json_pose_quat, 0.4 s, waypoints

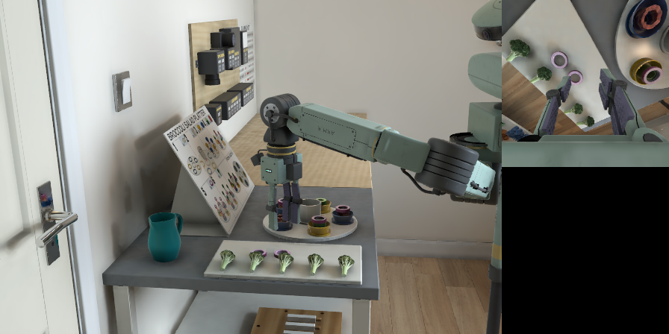R 689 142 89, 0 0 -100, -64 -77 0, 49. Base. Camera 647 1368 545, 9 -96 -26, -100 -8 -3
{"arm": {"position": [0.689, 0.142, 0.089], "rotation": [0.001, 0.940, -0.340, 0.003], "gripper": 0.049}, "base": [0.000, 0.000, 0.000]}

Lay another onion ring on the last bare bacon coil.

{"arm": {"position": [0.689, 0.172, 0.048], "rotation": [0.001, 0.946, -0.324, 0.002]}}
